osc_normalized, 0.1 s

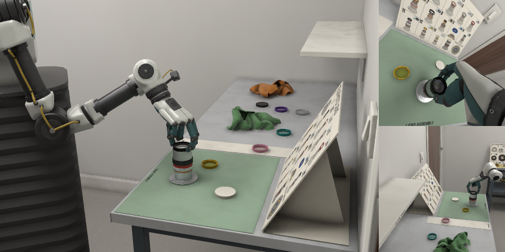R 443 -325 112, 0 1 -100, 59 -80 -1, 46, tips 13 16 124, 25 76 125, 6 76 125, -10 43 56, -22 42 51. Base. Camera 159 -1482 604, 24 91 -34, 96 -27 -3

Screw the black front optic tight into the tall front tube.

[0.000, 0.000, 0.000, 0.004, -0.003, -0.249, 0.37, 0.000, 0.000, 0.000, 0.000, 0.000, 0.000, 0.000, 0.000, 0.000, 0.000, 0.000, 0.000, 0.000, 0.000, 0.000, 0.000, 0.000, 0.000]
